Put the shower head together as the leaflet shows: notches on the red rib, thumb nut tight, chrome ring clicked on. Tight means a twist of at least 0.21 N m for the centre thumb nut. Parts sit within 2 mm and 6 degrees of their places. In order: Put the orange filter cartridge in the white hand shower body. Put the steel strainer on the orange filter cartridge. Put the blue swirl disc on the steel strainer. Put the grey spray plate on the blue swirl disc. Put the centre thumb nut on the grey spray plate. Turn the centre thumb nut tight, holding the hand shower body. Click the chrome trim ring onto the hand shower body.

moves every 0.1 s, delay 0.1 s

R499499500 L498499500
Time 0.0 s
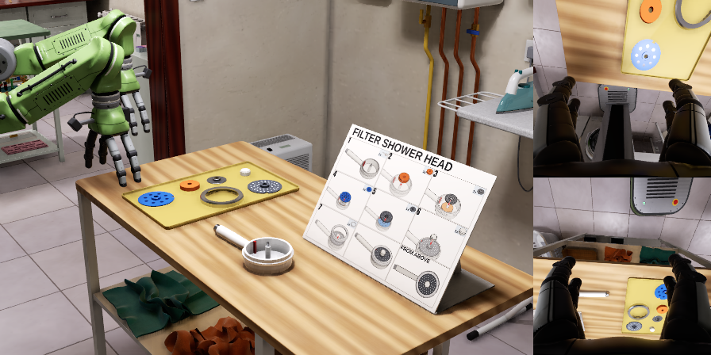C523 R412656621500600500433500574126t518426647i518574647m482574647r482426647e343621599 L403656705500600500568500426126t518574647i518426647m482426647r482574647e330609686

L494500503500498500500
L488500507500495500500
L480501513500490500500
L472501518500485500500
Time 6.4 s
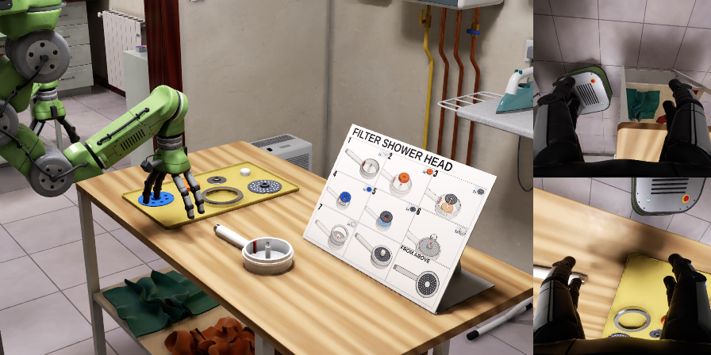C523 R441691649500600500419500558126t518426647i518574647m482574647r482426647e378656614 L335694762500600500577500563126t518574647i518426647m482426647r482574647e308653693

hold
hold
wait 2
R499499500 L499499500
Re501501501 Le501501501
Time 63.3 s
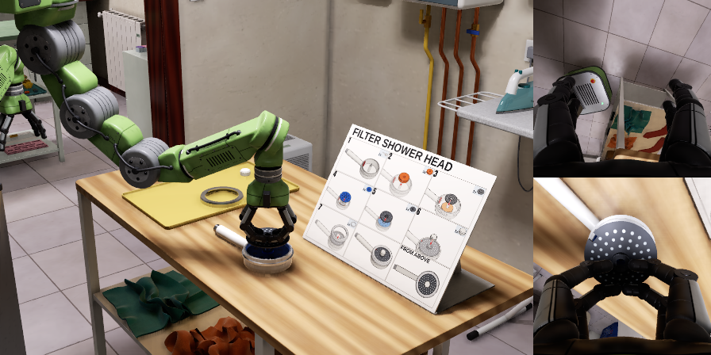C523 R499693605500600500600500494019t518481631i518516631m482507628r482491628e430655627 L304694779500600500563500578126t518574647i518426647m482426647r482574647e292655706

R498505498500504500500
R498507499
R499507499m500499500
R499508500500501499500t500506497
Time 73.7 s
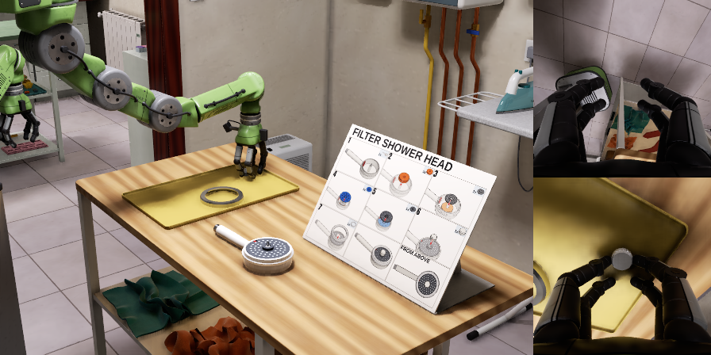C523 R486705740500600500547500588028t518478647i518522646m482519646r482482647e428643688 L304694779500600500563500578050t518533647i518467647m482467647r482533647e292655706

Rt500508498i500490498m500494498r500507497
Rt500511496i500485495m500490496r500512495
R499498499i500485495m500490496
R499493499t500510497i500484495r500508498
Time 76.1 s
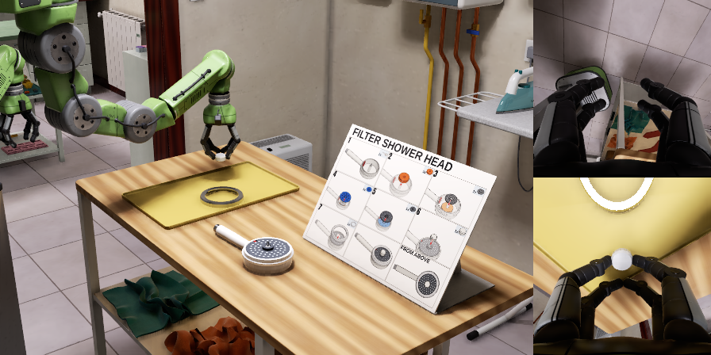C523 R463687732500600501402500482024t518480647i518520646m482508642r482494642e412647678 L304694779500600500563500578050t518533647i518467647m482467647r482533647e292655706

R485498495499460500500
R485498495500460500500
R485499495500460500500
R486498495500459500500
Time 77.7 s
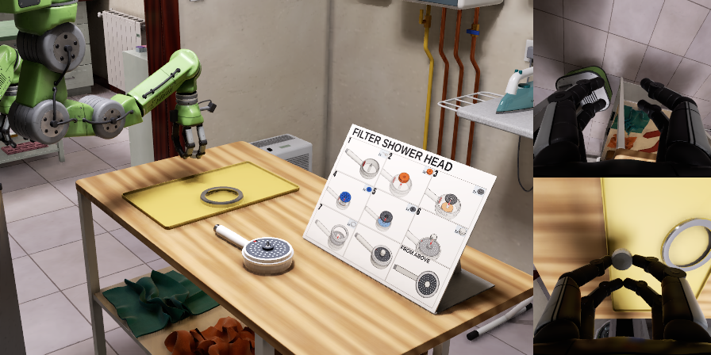C523 R442686725500600500565500424024t518480647i518520646m482508642r482494642e396640666 L304694779500600500563500578050t518533647i518467647m482467647r482533647e292655706

hold
hold
hold
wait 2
R500499499
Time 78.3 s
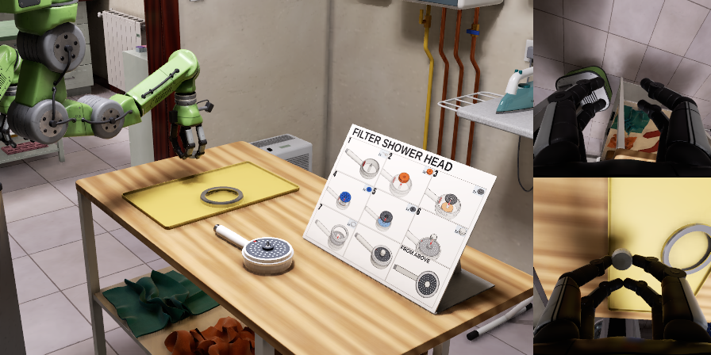C523 R442685725500600500568500426024t518480647i518520646m482508642r482494642e396640665 L304694779500600500563500578050t518533647i518467647m482467647r482533647e292655706

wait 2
R500500499 B498497495
B490489482
B479479464
R502499495 B469470447
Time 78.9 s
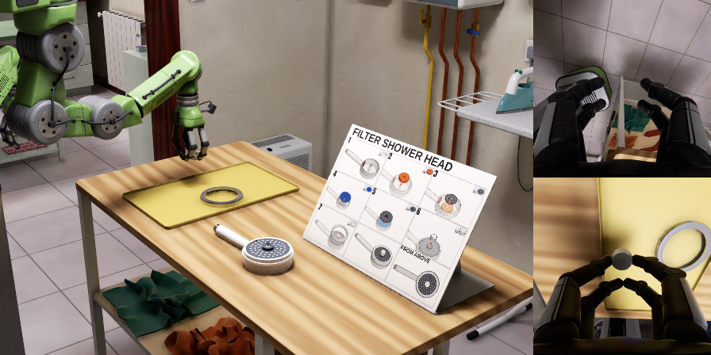C523 R447686716500600499564499423024t518480647i518520646m482508642r482494642e399640657 L312695776501600499566500575050t518533647i518467647m482467647r482533647e297655702

B463465438
B462464437
B466467443
B476476457
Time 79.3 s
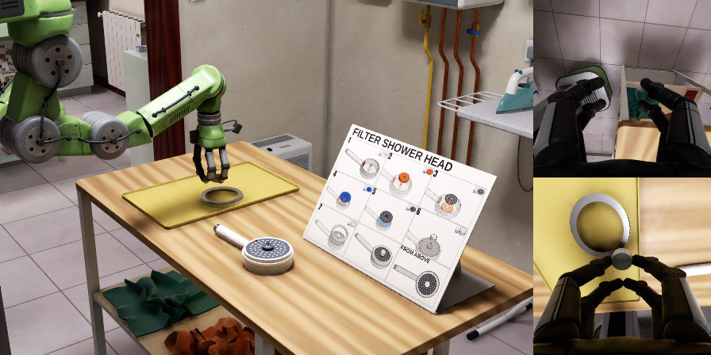C523 R465686671499600501550501413024t518480647i518520646m482508642r482494642e406640625 L342693754500600501578500562050t518533647i518467647m482467647r482533647e313655687

B487487475
B497492486
B503485480
B506471463
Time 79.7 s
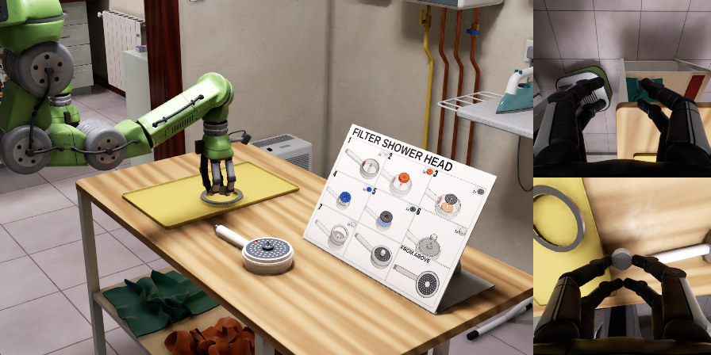C523 R468685660500600500544500410024t518480647i518520646m482508642r482494642e409640615 L351694750501600499582500557050t518533647i518467647m482467647r482533647e321655683

B508457447
B508449438
B508448436
B507455444
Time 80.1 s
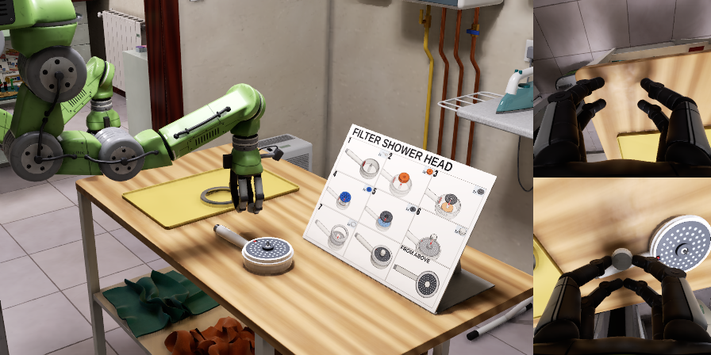C523 R493686625499600501529501404024t518480647i518520646m482508642r482494642e424640592 L392694733500600500590500543050t518533647i518467647m482467647r482533647e348655674

Rt500511496i500486496 B506467459
B503483479
hold
hold
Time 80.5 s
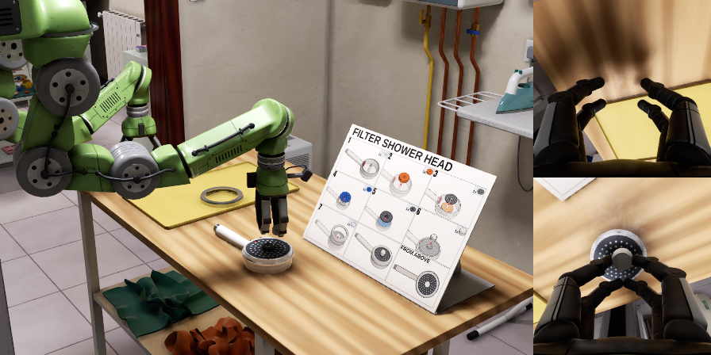C523 R500686609500600501521501402024t518481647i518521647m482508642r482494642e429640581 L408694724500600500593500536050t518533647i518467647m482467647r482533647e360655668

hold
hold
R503502496500500500500
hold
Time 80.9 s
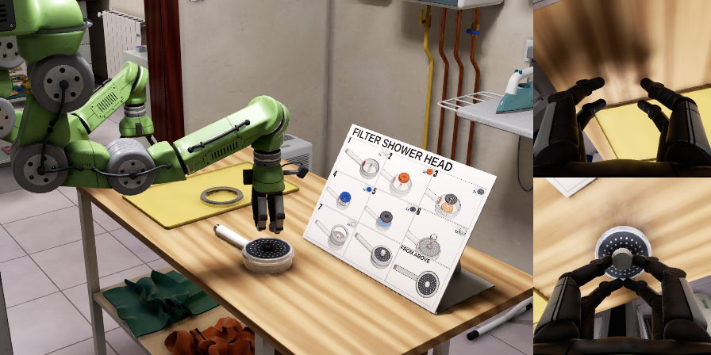C523 R499686610500600500521500402024t518481647i518521647m482508642r482494642e430640581 L407694725500600500593500536050t518533647i518467647m482467647r482533647e360655668

hold
hold
hold
hold
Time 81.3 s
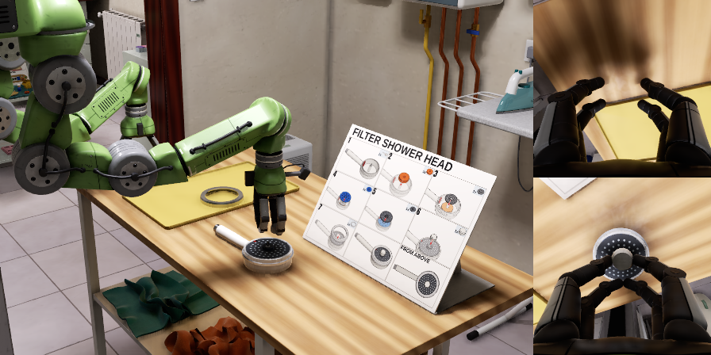C523 R499686609500600500522500402024t518481647i518521647m482508642r482494642e430640581 L407694725500600500593500536050t518533647i518467647m482467647r482533647e360655668

R497499498500496500500 L502491496
R495499496500492500500 L506483491500499500500
R492499495500488500500 L515483478500498500500
R491499494500485500500e493504497 L525490466500497500500
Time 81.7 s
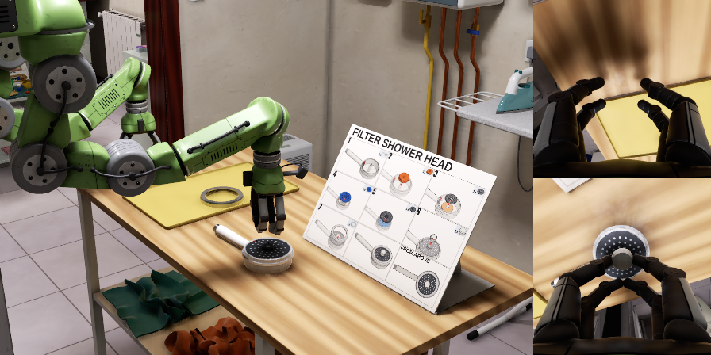C523 R498685609500600500531500405024t518481647i518521647m482508642r482494642e428639580 L410689721500600500593500537050t518533647i518467647m482467647r482533647e361652667

R491502495500485500500 L531496458500496500500
R492506496500487500500 L534498455500495500500
R495509498500492500500 L534499454500495500500
R497512498500496500500 L534500455499495499500
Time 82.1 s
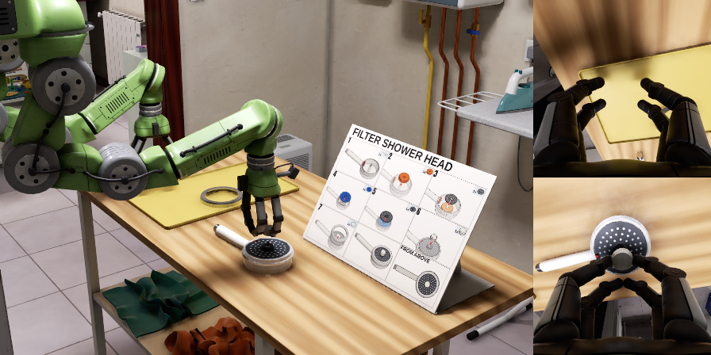C523 R495688607500600500547500412024t518481647i518521647m482508642r482494642e425642579 L424688704499600501590500543050t518533647i518467647m482467647r482533647e364653663

R498508499 L534500455499495499500
L534500455499495499500
L533500454500495500500
L533499455499495499500
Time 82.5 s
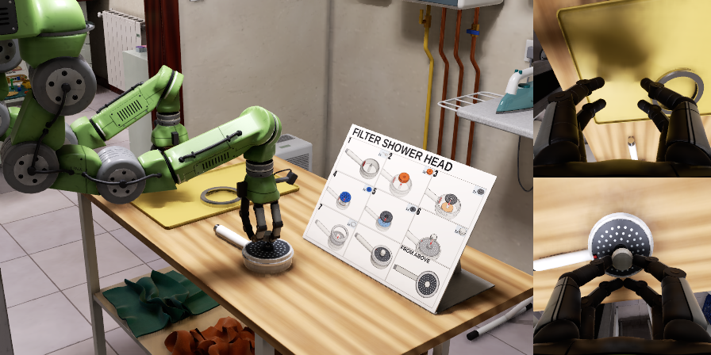C523 R495690607500600500548500412024t518481647i518521647m482508642r482494642e424643579 L438689685499600501587500550050t518533647i518467647m482467647r482533647e371654660

L534499455499495499500
L534499455499496499500
L534500455500496499500
L533500455500495499500
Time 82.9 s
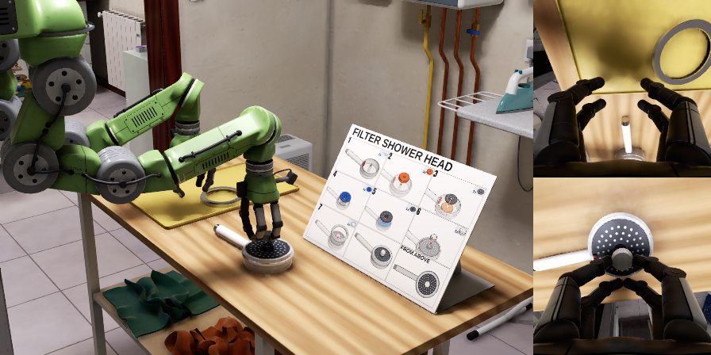C523 R495690607500600500548500412024t518481647i518521647m482508642r482494642e424643579 L452689667499600501583500555050t518533647i518467647m482467647r482533647e382654656

L533499455499495499500
L533499456499495499500
L531498460499496499500
L526499465499496499500
